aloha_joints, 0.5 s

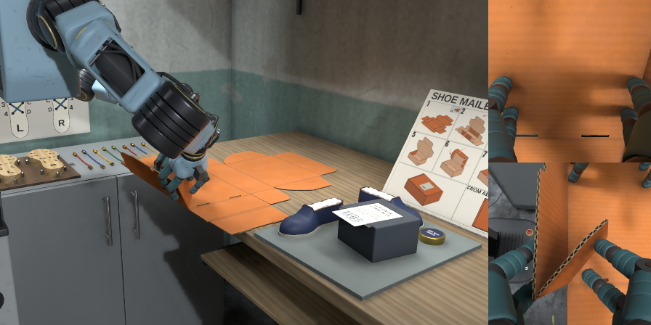R joints 21 62 -60 123 67 -46 44, 336 -105 922, 9 58 -81, 99 3 13, 50, tips 18 -34 131, 19 33 131, -19 21 131, -19 -27 131. L joints 40 22 -68 93 44 -91 63, 411 59 884, 0 0 -100, -100 -3 0, 112, tips 19 66 131, 19 -66 131, -19 -67 131, -19 66 131. Torso joints 830. Base. Camera -213 -1201 1376, 53 79 -31, 84 -55 1
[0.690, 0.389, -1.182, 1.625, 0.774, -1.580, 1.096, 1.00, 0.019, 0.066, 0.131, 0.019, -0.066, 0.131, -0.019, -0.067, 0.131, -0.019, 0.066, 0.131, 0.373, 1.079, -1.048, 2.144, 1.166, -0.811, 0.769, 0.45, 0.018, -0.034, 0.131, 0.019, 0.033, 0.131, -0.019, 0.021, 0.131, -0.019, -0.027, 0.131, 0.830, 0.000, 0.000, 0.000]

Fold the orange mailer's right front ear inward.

[0.685, 0.386, -1.186, 1.606, 0.770, -1.564, 1.089, 0.91, 0.019, 0.065, 0.132, 0.019, -0.062, 0.132, -0.019, -0.063, 0.133, -0.019, 0.062, 0.133, 0.390, 1.045, -1.054, 2.127, 1.202, -0.863, 0.778, 0.45, 0.019, -0.035, 0.131, 0.019, 0.033, 0.131, -0.019, 0.012, 0.131, -0.019, -0.027, 0.131, 0.830, 0.000, 0.000, 0.000]
